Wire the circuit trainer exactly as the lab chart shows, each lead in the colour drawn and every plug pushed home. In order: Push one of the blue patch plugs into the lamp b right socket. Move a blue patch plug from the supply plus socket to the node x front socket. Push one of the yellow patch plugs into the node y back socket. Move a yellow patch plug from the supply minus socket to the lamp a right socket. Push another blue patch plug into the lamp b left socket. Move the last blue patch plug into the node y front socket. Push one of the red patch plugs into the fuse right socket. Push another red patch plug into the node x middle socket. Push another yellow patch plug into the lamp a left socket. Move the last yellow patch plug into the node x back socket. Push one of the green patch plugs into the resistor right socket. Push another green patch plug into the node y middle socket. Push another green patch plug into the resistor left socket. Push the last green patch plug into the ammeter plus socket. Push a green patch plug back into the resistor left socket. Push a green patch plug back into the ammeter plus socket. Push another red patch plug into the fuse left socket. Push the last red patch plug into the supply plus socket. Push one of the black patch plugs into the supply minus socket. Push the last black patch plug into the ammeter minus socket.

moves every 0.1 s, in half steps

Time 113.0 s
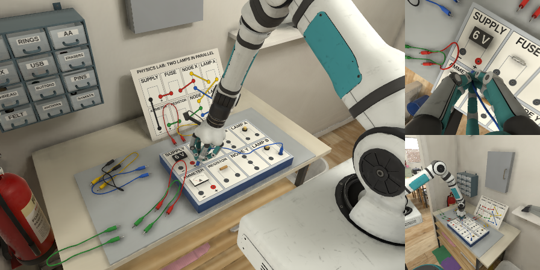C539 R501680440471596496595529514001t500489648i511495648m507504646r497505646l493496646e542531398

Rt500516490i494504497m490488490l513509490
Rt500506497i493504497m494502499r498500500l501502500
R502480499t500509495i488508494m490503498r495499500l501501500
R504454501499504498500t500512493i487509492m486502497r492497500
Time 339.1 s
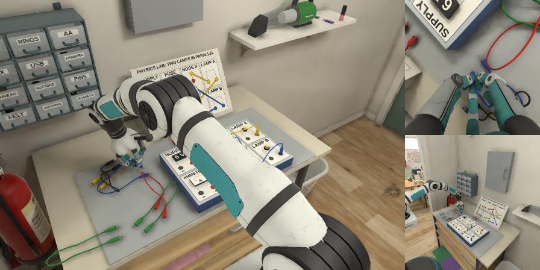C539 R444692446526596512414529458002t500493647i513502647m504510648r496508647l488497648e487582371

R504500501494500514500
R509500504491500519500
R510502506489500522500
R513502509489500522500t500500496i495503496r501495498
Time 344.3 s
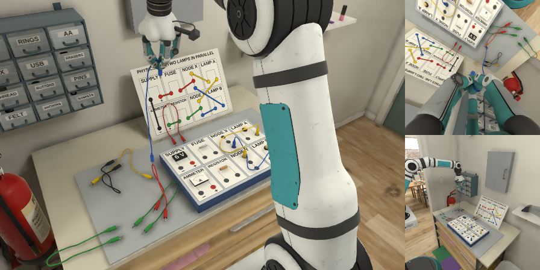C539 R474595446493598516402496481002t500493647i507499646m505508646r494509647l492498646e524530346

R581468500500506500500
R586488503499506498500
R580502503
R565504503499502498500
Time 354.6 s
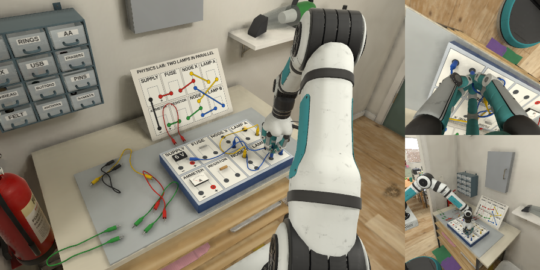C539 R566681452500600500401500486002t500493646i507498646m505508647r494508647l491498646e554552375

hold
hold
R499504498
R499510498
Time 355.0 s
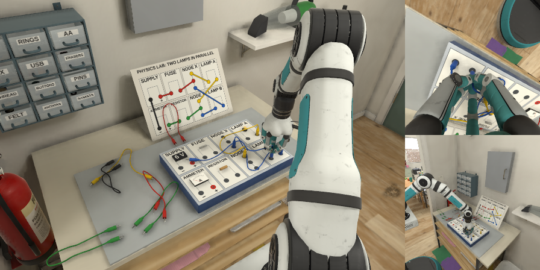C539 R566681452500600500401500486002t500493646i507498646m505508647r494508647l491498646e554552375

R499516496
R501516498
R501516496
R501518496
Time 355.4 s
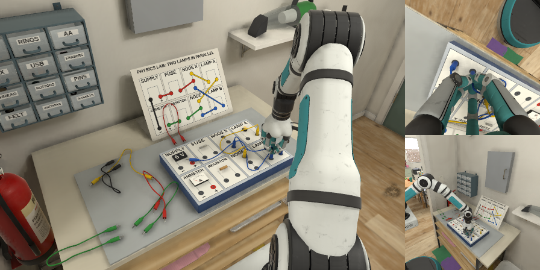C539 R566682452500600501401500486002t500493646i507498646m505508647r494508647l491498646e554553376

R499520496t500501500i498500499m498496498r503495498l504500499
R499522498t500502500i497500499m497494497r505492496l507499498
R497518497t500503499i495500498m496491495r507490494l509499497
R498522494t500505498i493501497m494490494r508488493l512501495
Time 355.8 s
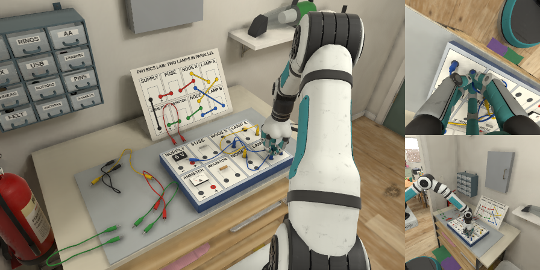C539 R566683453500600501401500486002t500491647i508497647m506507647r495507647l492497647e554554377

Rt500508496i491502495m492489492r508487491l513502493
R502524493t500510494i489503493m490488490r509486490l514504492
R502526493
R503526495
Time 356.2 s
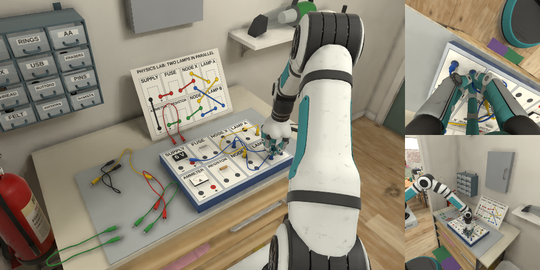C539 R566684453500600501401500486001t500491647i508496646m506506646r495506647l492496647e554554377

hold
R501526496
Rt500505498i495503498m496498499r502497498l503504497
Rt500507496i493504497m493498497r502496496l503505496
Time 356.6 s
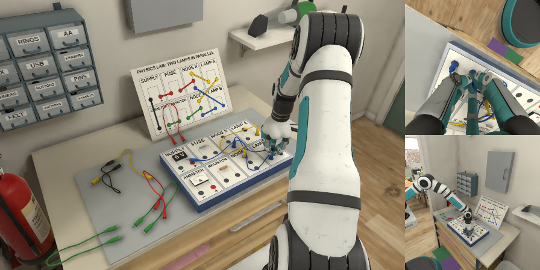C539 R566684453500600501401500486001t500491647i509497646m506506646r495507647l492496647e554554377

Rt500509495i491506496m491497496r503495495l503506496
R499526496t500511494i490505495m490494495r505492494l506506495
Rt500511493i488505494m489491493r506489493l509505494
Rt500512493i487504493m490490493r506489495l512504494
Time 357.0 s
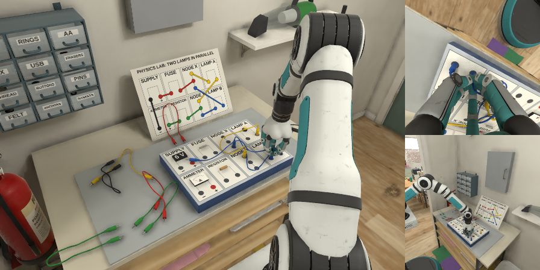C539 R567684452500600501401500486002t500493646i508499647m504509647r494509646l491499646e554554377

hold
hold
Rt500490500i508498501m505506501r495506501l492498501
Rt500489500
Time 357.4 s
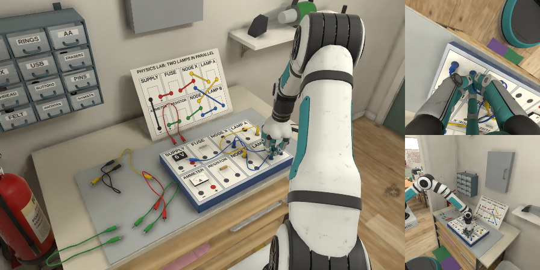C539 R567684452500600501401500486003t500493646i508499647m505509647r494509647l491499646e554554377

Rt500489500i508498501m504507501r495507501
Rt500488499i508498500m504507500r496507500l492498500
Rt500488500i508497500m505507500r496507500l492497500
Rt500493501i507496500r496505499l493497500
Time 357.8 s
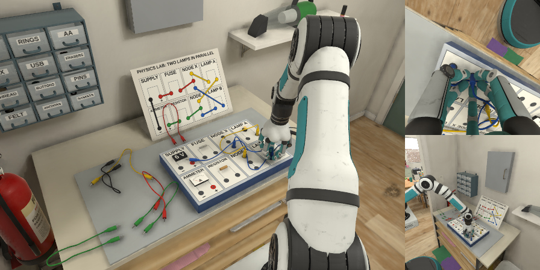C539 R566687452500600500401500486026t500477645i518496647m510517647r488517647l482496646e554556378

Rt500498502i506497500m504503500l494497501
Rm502501499
hold
Rt500501500m501500499l499499500
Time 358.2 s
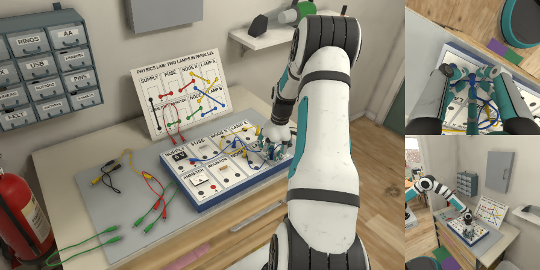C539 R566687452500600500401500486033t500475647i523493647m513520647r486520647l477493646e554555378

Rm501500500
hold
hold
hold
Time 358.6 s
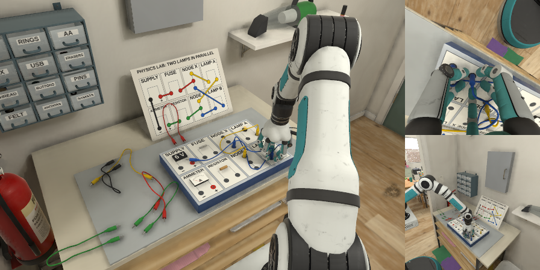C539 R566687452500600500401500486033t500475647i524493647m514520647r485520647l478493646e555555378

R499472498
R499446498
R499436496
R501442496
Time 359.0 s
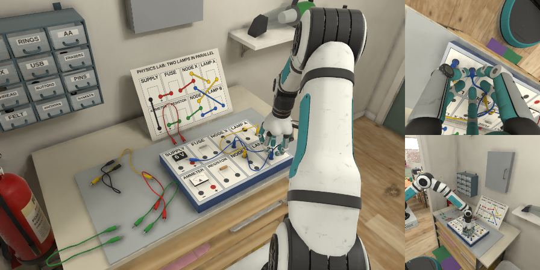C539 R566679452500600500401500486033t500475647i524493647m514520647r485520647l477493646e554551374

R501442498
R500440500
R499432498
R499424498
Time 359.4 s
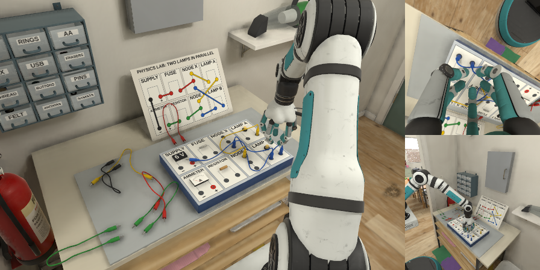C539 R566666452500600500401500486033t500475647i524493647m514520647r485520647l477493646e553545369

R499418498
R499418498
R499420498
R501426498
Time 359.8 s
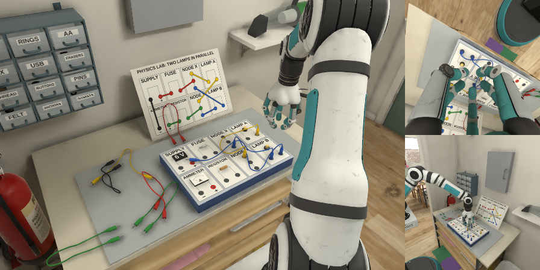C539 R566651452500600501401500486033t500475647i524493647m514520647r485520647l477493646e552539362

R501452498
hold
hold
hold
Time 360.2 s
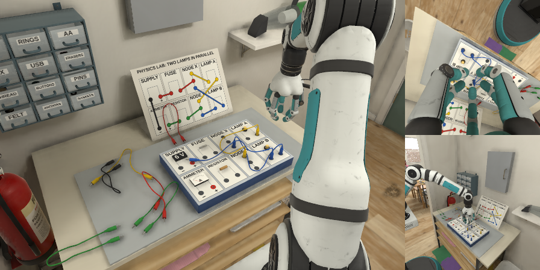C539 R566643452500600500401500486033t500475647i524493647m514520647r485520647l477493646e552537360

R481498497t500501497i530490506m500500492r500500492l469490507
R461498494t500499488i589470482m502503488r498503488l410471483
R453498494t500498487r498503490l415472481
R453498494m502502493r499502493
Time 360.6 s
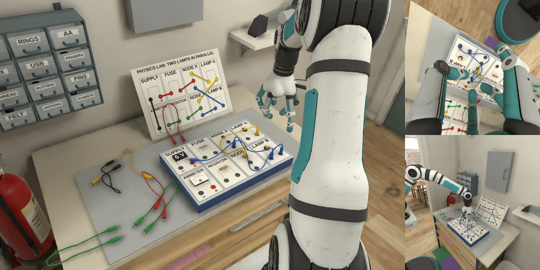C539 R560643452500600500401500486034t500476637i591470644m515521636r485521636l408470644e549537360

R453498494
R457498493
R474498495t500500498m500500499r500500499
Rt500500499i501500499
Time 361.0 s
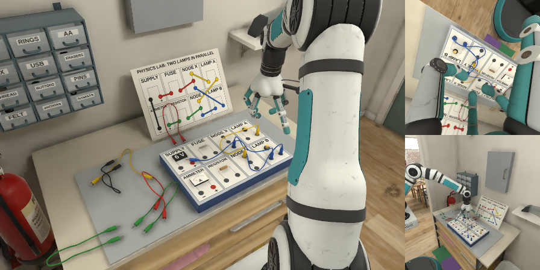C539 R551643451500600500401500486036t500474633i612463629m515521633r485521633l388464630e546536359

hold
hold
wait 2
Ri495502504l502501501
Ri484505512l514505511
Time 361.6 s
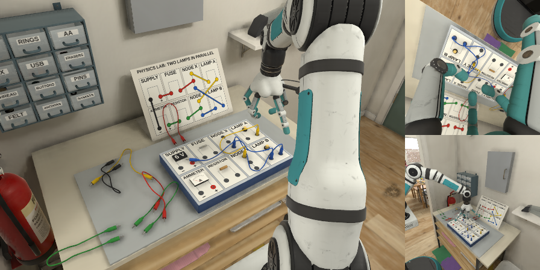C539 R551643451500600500401500486036t500474633i612464630m515521633r485521633l388464630e546536359

Ri484505512l516505512
Ri483505511l517505511
R499498498i483506509l517505510
Ri482506508l518506508
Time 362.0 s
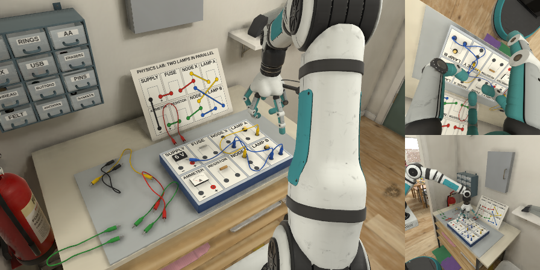C539 R551643451500600500401500486036t500474633i592470643m515521633r485521633l407470643e546536359

Ri482506507l518506507
Ri482506506l518506506
Ri481506504l519506505
Ri481506503l519506503
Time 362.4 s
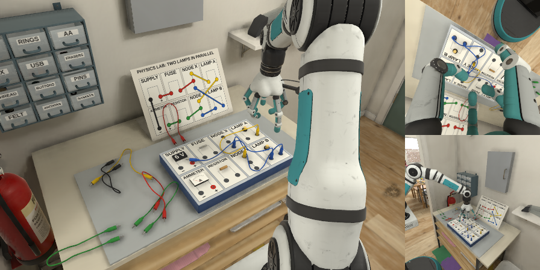C539 R551643451500600500401500486036t500474633i571477651m515521633r485521633l428476651e546536359

Ri481506502l519506502
Ri481506501l519506501
R497498497500504500500i483506499l517506500
R474498495501522502500i487504499l513504499
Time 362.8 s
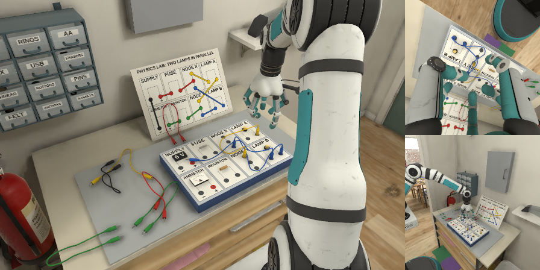C539 R551643451500600500401500487036t500474633i549484653m515521633r485521633l450484653e546536359

R448498494499542504500i491503498l509503498
R436498495499558504500i493502497l506502498
R436498495498568507500i494502497l505502498
R440498494498570507500i495502497l505502497
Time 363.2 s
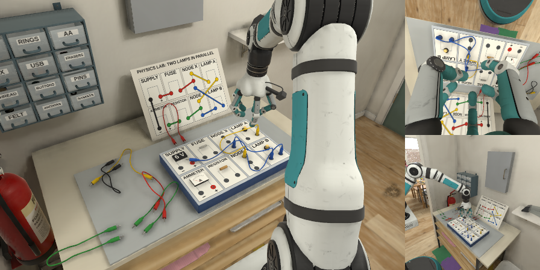C539 R539643450496600500404497527036t500474633i538488649m515521633r485521633l460487651e542535359

R446498492498570507500i495502497l505502497
R448498494496570507500l505502497
R451498495496572507500l504501498
R455498496494572508500
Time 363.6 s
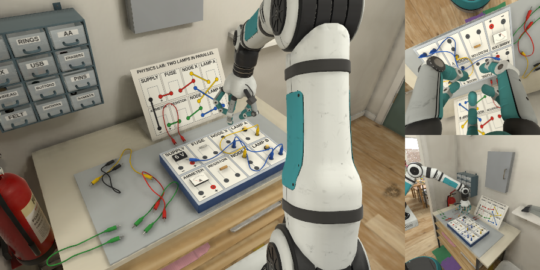C539 R527643449492600500431494572036t500474633i533489647m515521633r485521633l466489647e539535358

R455498496494570508500
R457498495493570506500
R457498495491570507500
R457500495492570508500
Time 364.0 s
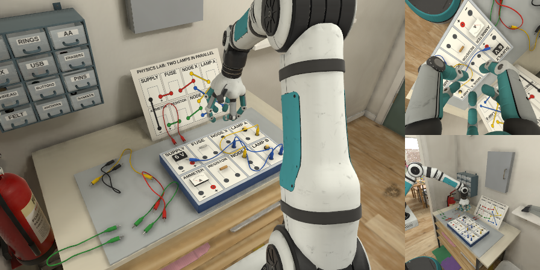C539 R517643449488599501476496597036t500474633i533489647m515521633r485521633l467489647e537535358

R457504495490570509500
R457506495489570507500
R460510497489568507500
R462516496488568508500
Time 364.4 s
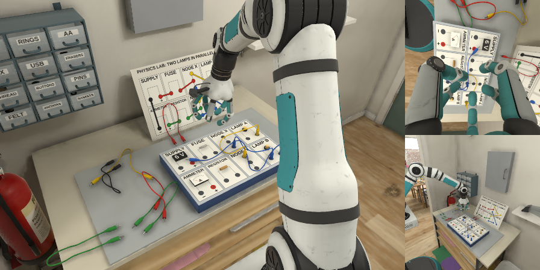C539 R508644448483598501527504596036t500474633i533489647m515521633r485521633l467489647e534536358

R465522495486570508500
R468530496486570508500
R472536495488568508500
R478542496486568508500
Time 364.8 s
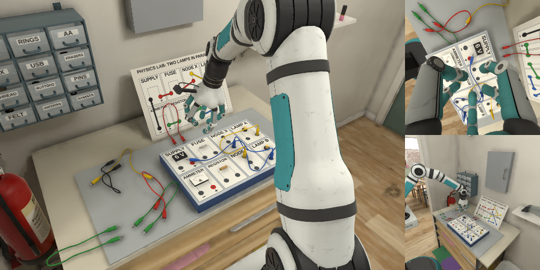C539 R500651448478598501571515569036t500474633i533489647m515521633r485521633l467489647e532538361

R484546496483568507500
R491554498483568507500
R495560497483568507500
R499566498483564507500
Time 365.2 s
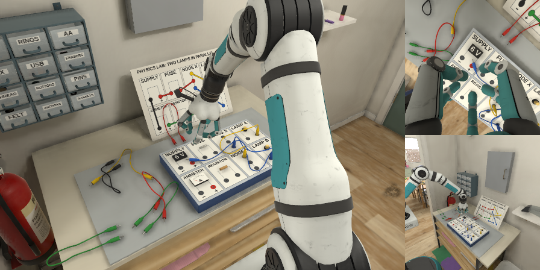C539 R497663447474596501594526524036t500474633i533489647m515521633r485521633l467489647e531542366

R502570499485556506500
R502566499491536505500
R501554498
R501530498
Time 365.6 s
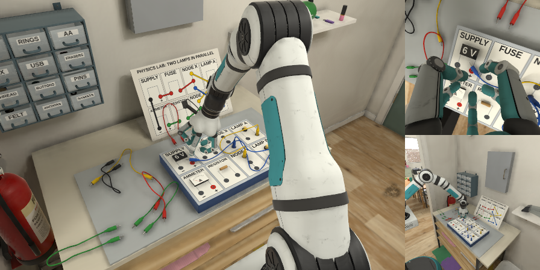C539 R497677448471596501596529495036t500474633i533489647m515521633r485521633l467489647e530549372

R501508498
hold
hold
R499512498500498500500
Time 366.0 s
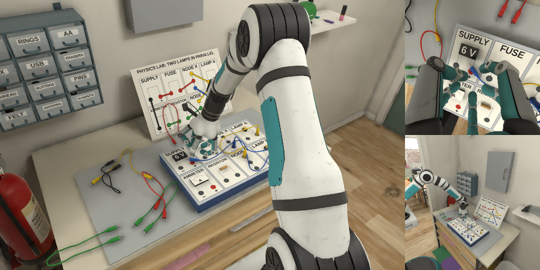C539 R497678448471596501596529495036t500474633i533489647m515521633r485521633l467489647e530549373

R498524499
R498530499500498500500
R500524500
R501514498
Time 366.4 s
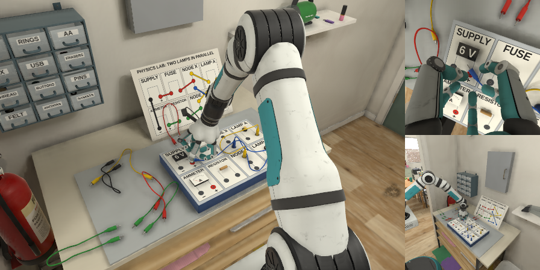C539 R497684448471596501596529497036t500474633i533489647m515521633r485521633l467489647e530553375

hold
hold
R500498500
R500500500500498500500
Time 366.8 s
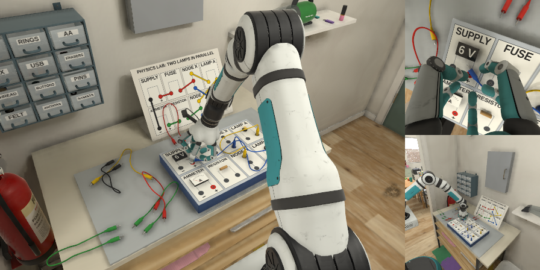C539 R497684448471596501596529497036t500474633i533489647m515521633r485521633l467489647e530553375

R501502502
R501504504
hold
R502500499
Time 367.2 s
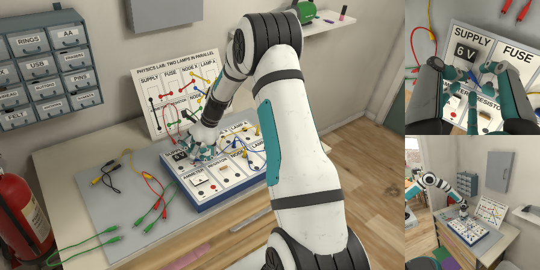C539 R497685448471596500596529498036t500474633i533489647m515521633r485521633l467489647e529554376

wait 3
Ri498500500l502501500
hold
Ri496501499l504501499
Ri496501499l504501499
Ri496502499l504501499
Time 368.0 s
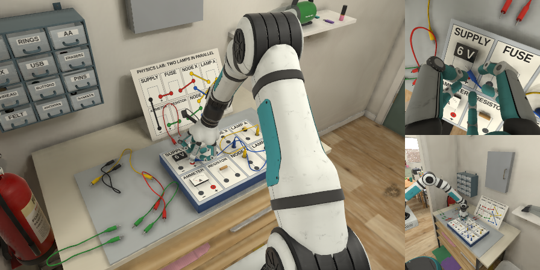C539 R497685448471596500596529498036t500474633i529490646m515521633r485521633l471490646e529554376

Ri496501499l504501499
Ri496501499l504501499
Ri496501499l504501499
Ri496501498l504501498
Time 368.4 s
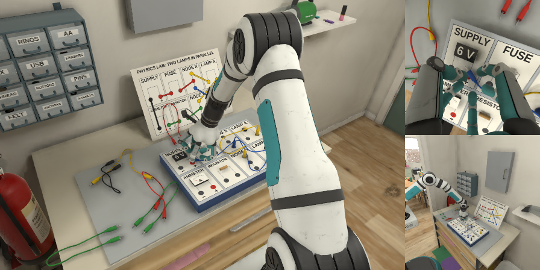C539 R497685448471596500596529498036t500474633i526491645m515521633r485521633l475491645e529554376

Ri496502498l504501498
Ri496502498l504501498
Ri496501498l504502498
Ri496501498
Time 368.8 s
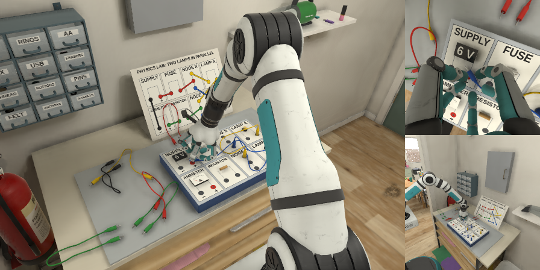C539 R497685448471596500596529498036t500474633i521493643m515521633r485521633l479493643e529554376

Rl503502498
Ri497501499l503501498
R502498499l503501499
Ri498501499l503501499
Ri498501499
Ri498501499l503501499
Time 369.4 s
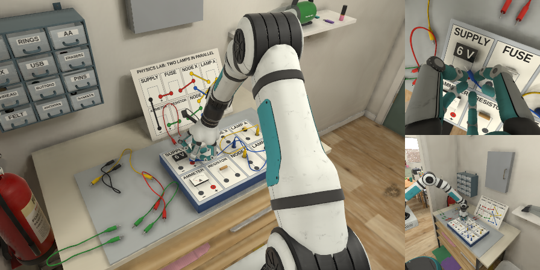C539 R497685448471596500596529498036t500474633i517494641m515521633r485521633l483495641e530554376

Ri498501499
R501504498i499500500
R501514498i499500500l501500499
R501520498l501500499
R502520499
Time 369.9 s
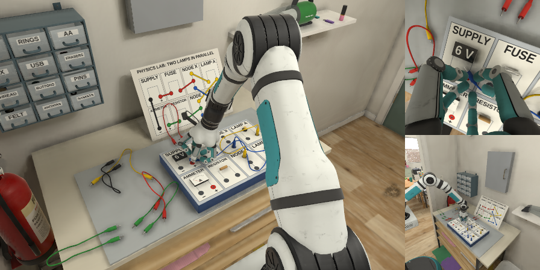C539 R497687448471596500596529498036t500474633i515495640m515521633r485521633l486496640e529556377

R502516499i499501500l501500500
R500510500
R499504498
R501502498i498500499l501500500
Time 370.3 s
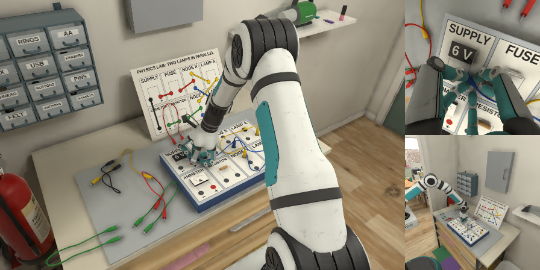C539 R497691449471596500596529498036t500474633i515496640m515521633r485521633l487496639e529557379

hold
R502500499
Rl501501500
R499500498i499501500
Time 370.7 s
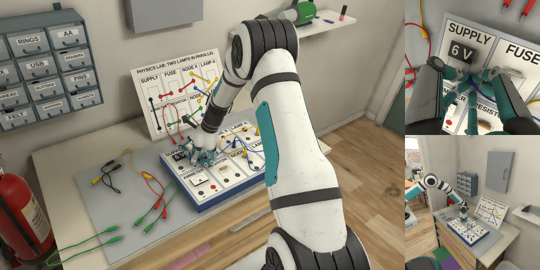C539 R497691448471596500596529498036t500474633i513495640m515521633r485521633l487496639e529557379

R499502498
hold
Ri498500499
hold
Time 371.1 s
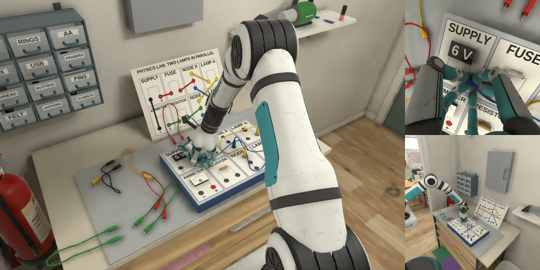C539 R497691448471596500596529498036t500474633i512496640m515521633r485521633l488496640e529558379

hold
hold
Ri499500500
hold
R502500499
